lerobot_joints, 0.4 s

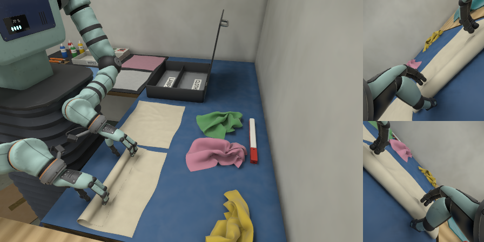R joints -5 48 -41 115 -5 -54 83, 349 -250 22, 26 1 -97, 97 3 26, 45, tips 12 10 104, 18 68 105, 4 69 105. L joints 28 3 -78 86 6 -104 122, 344 -72 22, 26 2 -97, -97 -4 -26, 45, tips 13 -11 105, 18 -68 105, 3 -68 105. Torso joints 355. Base. Camera 662 -528 527, -21 79 -58, 97 25 0
{"right_j1.pos": -5.3, "right_j2.pos": 47.5, "right_j3.pos": -40.5, "right_j4.pos": 115.4, "right_j5.pos": -5.4, "right_j6.pos": -53.6, "right_j7.pos": 83.2, "right_grip.pos": 56, "right_thumb_x.pos": 12.4, "right_thumb_y.pos": 10.5, "right_thumb_z.pos": 104.2, "right_index_x.pos": 18.0, "right_index_y.pos": 68.4, "right_index_z.pos": 105.4, "right_middle_x.pos": 3.7, "right_middle_y.pos": 68.7, "right_middle_z.pos": 105.4, "left_j1.pos": 28.4, "left_j2.pos": 3.1, "left_j3.pos": -77.6, "left_j4.pos": 86.4, "left_j5.pos": 6.1, "left_j6.pos": -103.6, "left_j7.pos": 121.9, "left_grip.pos": 55, "left_thumb_x.pos": 12.7, "left_thumb_y.pos": -10.8, "left_thumb_z.pos": 104.6, "left_index_x.pos": 17.6, "left_index_y.pos": -68.1, "left_index_z.pos": 105.3, "left_middle_x.pos": 3.2, "left_middle_y.pos": -68.2, "left_middle_z.pos": 105.3, "t1.pos": 355.1, "forward.pos": 0.0, "left.pos": 0.0, "turn_left.pos": 0.0}

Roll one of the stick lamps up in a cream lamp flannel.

{"right_j1.pos": -5.2, "right_j2.pos": 47.4, "right_j3.pos": -40.6, "right_j4.pos": 115.2, "right_j5.pos": -5.5, "right_j6.pos": -53.6, "right_j7.pos": 83.1, "right_grip.pos": 36, "right_thumb_x.pos": 12.7, "right_thumb_y.pos": 19.7, "right_thumb_z.pos": 103.8, "right_index_x.pos": 18.0, "right_index_y.pos": 61.2, "right_index_z.pos": 104.9, "right_middle_x.pos": 3.7, "right_middle_y.pos": 63.3, "right_middle_z.pos": 104.9, "left_j1.pos": 28.5, "left_j2.pos": 3.1, "left_j3.pos": -77.6, "left_j4.pos": 86.0, "left_j5.pos": 6.0, "left_j6.pos": -103.3, "left_j7.pos": 122.0, "left_grip.pos": 44, "left_thumb_x.pos": 12.7, "left_thumb_y.pos": -16.0, "left_thumb_z.pos": 104.3, "left_index_x.pos": 17.5, "left_index_y.pos": -64.1, "left_index_z.pos": 105.0, "left_middle_x.pos": 3.2, "left_middle_y.pos": -64.7, "left_middle_z.pos": 105.1, "t1.pos": 355.0, "forward.pos": 0.0, "left.pos": 0.0, "turn_left.pos": 0.0}
